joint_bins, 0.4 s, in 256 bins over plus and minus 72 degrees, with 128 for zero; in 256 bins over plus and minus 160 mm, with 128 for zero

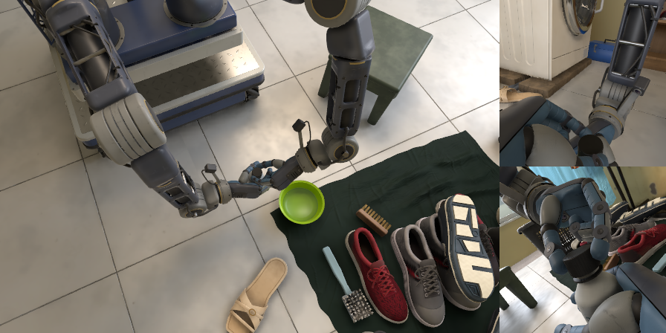R joints -3 91 6 87 -82 -72 86, 598 142 161, -52 83 -21, 85 53 -4, 25, tips 13 18 105, 17 56 106, 4 56 105, -10 58 102. L joints 32 77 19 86 -140 -61 96, 622 112 221, -61 -55 -57, -67 74 0, 11, tips 13 -23 104, 13 -56 105, 5 -38 53, -8 -36 46. Torso joints 9. Camera 912 -46 1015, -36 17 -92, 42 91 0

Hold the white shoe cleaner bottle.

128 128 128 128 128 128 128 48 128 129 127 128 128 128 128 123 128 128 123 128 128 128 128 128 128 128 128 0 128 128 128 128 128 128 128 128 128 128 128 128 128
